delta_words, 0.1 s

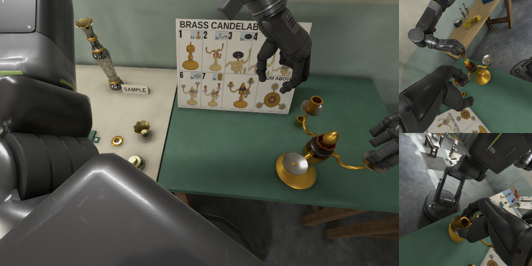R 383 392 177, -2 100 0, -87 -1 -49, 27, tips 15 25 125, 23 68 126, 6 68 126, -10 40 66, -21 39 59. L 158 315 325, 0 100 0, -84 0 54, 36, tips 15 -21 124, 24 -73 126, 6 -72 125, -10 -40 66, -22 -39 59. Base. Head 35 57. Camera 608, -2 85 52, 100 2 0

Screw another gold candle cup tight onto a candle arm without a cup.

R down 1 ccw 29 tipright 1 close 7t500505500i500495500m500495500r500500500l500500500 L down 1 open 1t500500500i500500500m500500500r500500500l500500500 B500500500
